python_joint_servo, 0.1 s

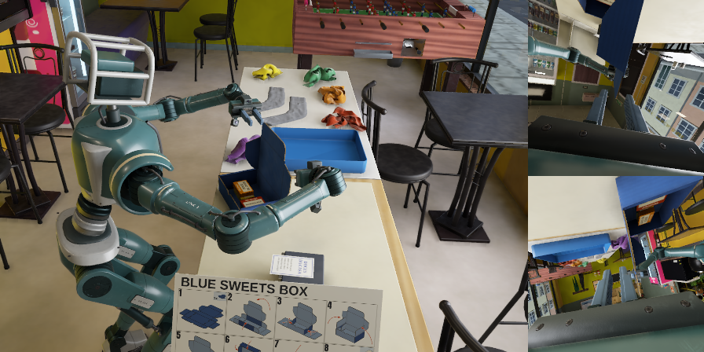R joints 88 69 -78 77 -31 79 -72, 508 -304 205, 14 90 -42, -98 18 4, 14. L joints 70 34 -55 89 136 -55 127, 497 -7 250, -7 -99 -11, 100 -6 -6, 30. Torso joints 269. Base. Camera -182 -1310 964, 41 74 -54, 88 -47 3
right.servo_j([1.538, 1.196, -1.366, 1.336, -0.533, 1.379, -1.249])
right.gripper.move(0.014)
left.servo_j([1.222, 0.592, -0.956, 1.555, 2.374, -0.952, 2.208])
left.gripper.move(0.030)
torso.move(0.269)
base.move(0.000, 0.000, 0.000)

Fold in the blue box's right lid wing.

right.servo_j([1.437, 1.234, -1.372, 1.397, -0.535, 1.251, -1.339])
right.gripper.move(0.000)
left.servo_j([1.187, 0.459, -0.921, 1.430, 2.411, -0.952, 2.116])
